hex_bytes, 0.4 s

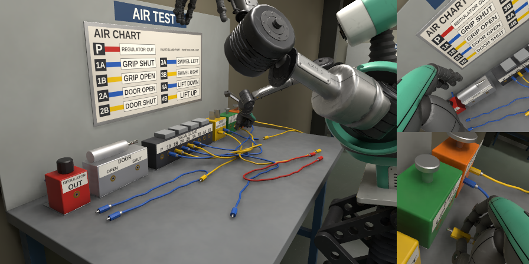R 196 370 1384, -30 93 19, 53 -1 85, 1, tips 18 35 106, 19 57 108, 7 45 62, -10 43 56, -22 42 51. L 14 -83 800, 0 100 0, 83 0 -56, 96, tips 15 12 123, 21 -106 124, 4 -106 125, -13 -107 122, -28 -104 102. Base. Camera 404, 0 27 96, 100 0 0

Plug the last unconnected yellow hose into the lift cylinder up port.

84D81583E800800800FFF800800800800800800800800800800800800800800800800800800800800800000800800800800800800800800800800800800800800800800800800
